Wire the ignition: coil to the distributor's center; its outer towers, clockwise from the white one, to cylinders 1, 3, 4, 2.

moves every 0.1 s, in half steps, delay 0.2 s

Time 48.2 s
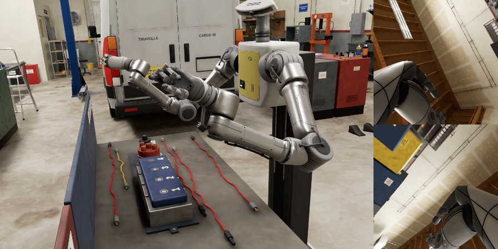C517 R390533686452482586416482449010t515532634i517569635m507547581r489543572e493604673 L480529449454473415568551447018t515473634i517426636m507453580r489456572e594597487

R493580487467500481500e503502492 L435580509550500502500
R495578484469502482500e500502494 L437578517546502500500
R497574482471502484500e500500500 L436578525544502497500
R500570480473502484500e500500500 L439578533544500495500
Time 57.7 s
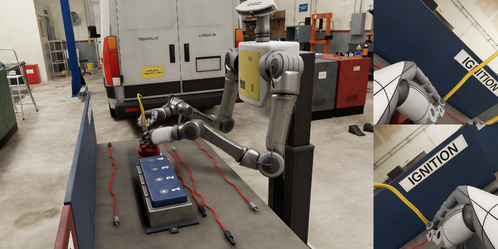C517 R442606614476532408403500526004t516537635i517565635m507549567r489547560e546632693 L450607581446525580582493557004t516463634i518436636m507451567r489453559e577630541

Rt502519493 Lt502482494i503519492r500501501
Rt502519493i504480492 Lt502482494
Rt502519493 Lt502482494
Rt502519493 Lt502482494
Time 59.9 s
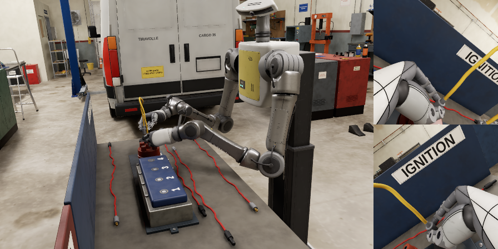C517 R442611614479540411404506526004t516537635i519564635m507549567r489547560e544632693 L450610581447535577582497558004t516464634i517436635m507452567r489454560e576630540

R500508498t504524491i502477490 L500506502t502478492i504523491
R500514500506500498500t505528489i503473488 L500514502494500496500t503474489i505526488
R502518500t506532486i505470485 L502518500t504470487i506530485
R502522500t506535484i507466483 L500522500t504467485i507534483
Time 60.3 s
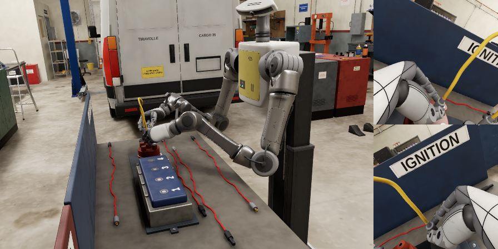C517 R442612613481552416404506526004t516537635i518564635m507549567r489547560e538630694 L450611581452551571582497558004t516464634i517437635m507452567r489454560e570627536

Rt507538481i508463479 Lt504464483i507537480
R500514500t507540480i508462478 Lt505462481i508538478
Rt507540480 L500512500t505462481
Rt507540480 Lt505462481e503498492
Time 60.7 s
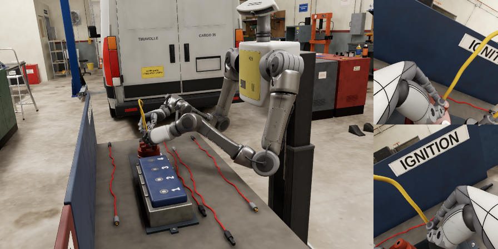C517 R442613614481552417404506526003t516537634i517564635m507549567r489547560e539630694 L450613581452552571582497558003t516463633i517437635m507452567r489454560e570628536

Rt507539480 Lt505462481
Rt507540480 Lt505463481
Rt507540480 L500510500t505462481
R500508500t507539480 L500506500t505463481
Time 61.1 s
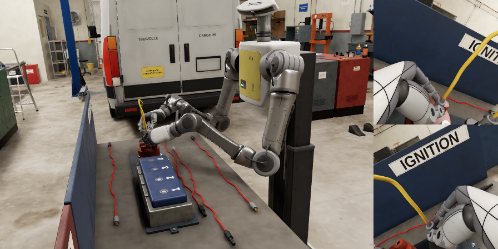C517 R442613614480552417404506526003t516538634i518564635m507549567r489547560e539630694 L450613581452552571582497558003t516463633i517437635m507452567r489454560e570627535

R500504500t507540480 L500502500t505463481
R500502500t507540480i508462478 L500500500t505463481
R502500500t507540480 L500498500t505462481
R502496500t507540479 L502494500t505462481
R502494500t507540480 L502492500t505462481
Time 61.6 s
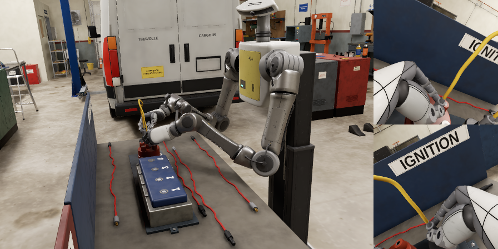C517 R442613614481552417404506526003t516537634i517564635m507549567r489547560e539630693 L450613581452552571582497558003t516463633i517437635m507452567r489454560e570627535

R502494500t507540480 L502492500t504465483i507536481
Rt507540480 Lt505464482i508537480
Rt507540479 Lt505462481i508538478
Rt507540479 Lt505462481
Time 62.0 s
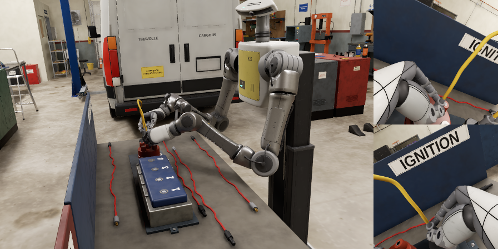C517 R442613614481553417404506526003t516537634i517564635m507549567r489547560e538630693 L450613581452553571582496558003t516463633i517437635m507452567r489454560e570627535

Rt505531487i506470486 Lt503470487i506530485
Rt502511497i502489497 Lt501490497i502511497
Rt500499500i500501500 Lt500501500i500499500
hold
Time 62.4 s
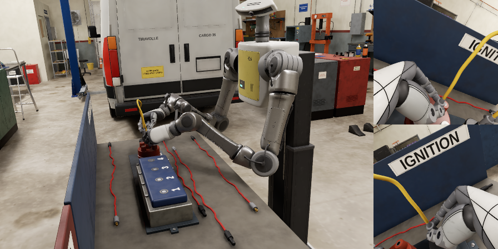C517 R442613613481553417404506526003t516537634i517564635m507549567r489547560e539630693 L450612581452552571582496558003t516463634i517436635m507452567r489454560e570627535

Ri500500499
Rt500499500i500500499 Lt500500499i500500499
Rt500497500i500501500 Lt500503499i500498499
Rt499492499i500506500m500499503r500498503 Lt499506500i499494500m500501503r500501503
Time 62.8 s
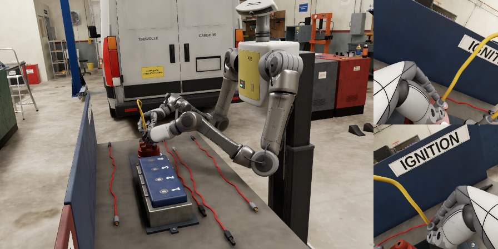C517 R442612614481553417404506526006t516535635i517567635m507549567r489547560e538630693 L450612581452552571582497558006t516465634i517434636m507451567r489454560e570627535

Rt499494499i499507500m500499505r500499505 Li499494500m500501505r500502506
Rt499497500i499505500m500499509r500499507 Li499496500m500501509r500503507
R504496502i500501500m500500505r500499506 L504496498t500501501i500499500r500502507
R505486514t500501500i500498500m500501504r501499505 L511488489i500501500m500500503r500501505
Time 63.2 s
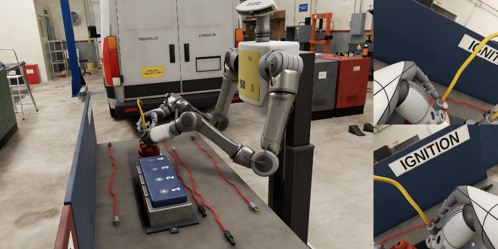C517 R442612614481553417404506526014t515529634i517572635m507548570r489546562e538630693 L450612581452552571582497558013t515470633i516429635m507452570r489455563e570627535

R508476527m500500502r501498504e492494529 L518476477m500500502
R510470533 L523468466t500499500m500500502
R507468535504498500500m499500502 L523464458r500500501
R495464534510496501500m499500502 L519462437496502500500m499500502
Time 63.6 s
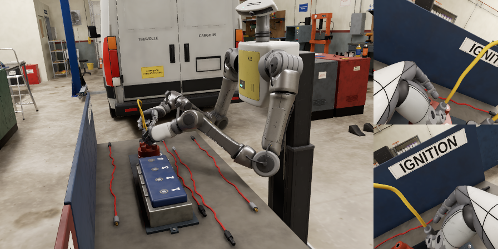C517 R443609617481553417404506526014t515529634i516572635m507548577r489544570e538629696 L452609578452552571581497558014t515471634i516428635m507453576r489457570e570626533

R482460529514496501500m500500502 L512462417492502497500m499500502
R474458526518496499500m500500502 L507460404486502493500m500500502
R474456526520494500500m500500502 L503460402483504491500t500502500i500498500e490436399
R476456526520494502500 L505460408479506490500t499503500i500497500e490430401
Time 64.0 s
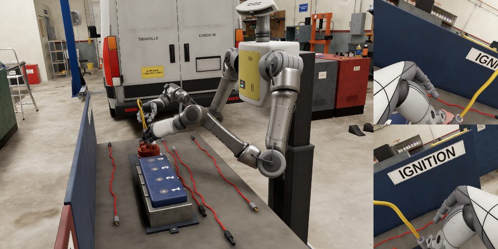C517 R441603623482557420403504525014t515529634i516572635m507547578r490543571e531626703 L456602566453555569582498557014t515471634i516428635m507453579r489457571e572622521

R480460525518494501500 L506464418479504490500e490432417
R484468521514496501500 L507468434483504493500
R489476517510498501500 L506474450486502495500
R495486512 L504486472
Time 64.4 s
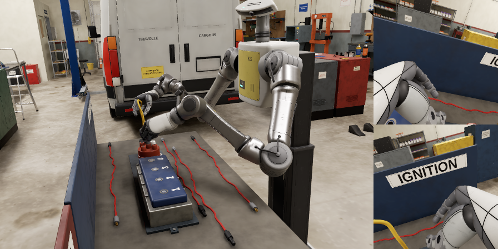C517 R435595629485569429402501521014t515529634i516572635m507547580r490543571e518618709 L457594544460568561584500555018t515473634i516426635m507453580r489457571e570609502

hold
hold
R502498500 L502498502
hold
hold
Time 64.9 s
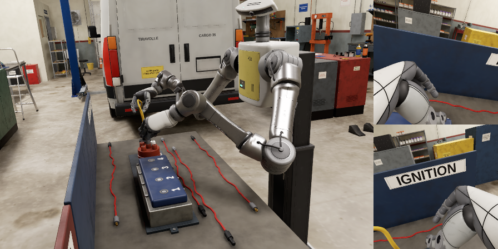C517 R434592631485571431402500520014t515529634i516572635m507547580r490543571e514614711 L457592539461571559584501554018t515473634i516425635m507453580r489457571e570603496

R502500500
hold
R502500500
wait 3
B497501500
B490505500
B479511500
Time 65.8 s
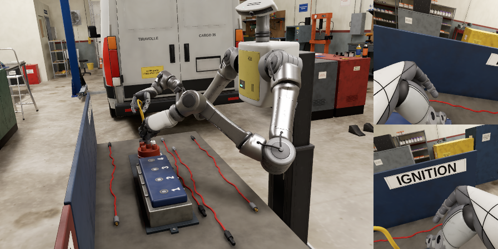C517 R434593631485571431402500520014t515529634i516572635m507547580r490543571e514614711 L457592539461571559584501554018t515473634i516425635m507453580r489457571e570603496

B467517500
B457521500
B449525500
B444528500
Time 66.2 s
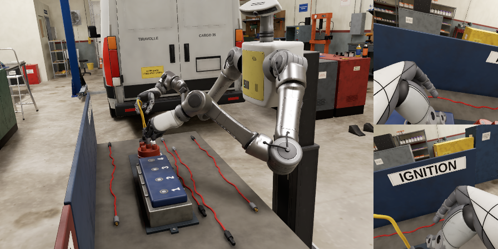C517 R442593630486571431402500520014t515529634i516572635m507547580r490543571e523614709 L465593538462571559584501554018t515473634i516425635m507453580r489457571e579603494

B441530499
B441530499
B444528500
B448526500
